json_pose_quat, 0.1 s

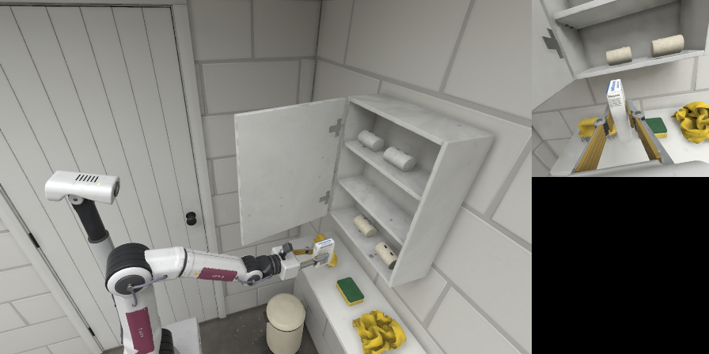R 615 67 1248, 98 12 -17, 12 -99 0, 25. Camera 225 -501 1979, 26 81 -53, 95 -30 1
{"arm": {"position": [0.615, 0.067, 1.248], "rotation": [0.037, -0.762, -0.045, -0.645], "gripper": 0.025}}

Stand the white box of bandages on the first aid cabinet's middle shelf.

{"arm": {"position": [0.624, 0.039, 1.305], "rotation": [0.020, -0.763, -0.025, -0.645], "gripper": 0.023}}
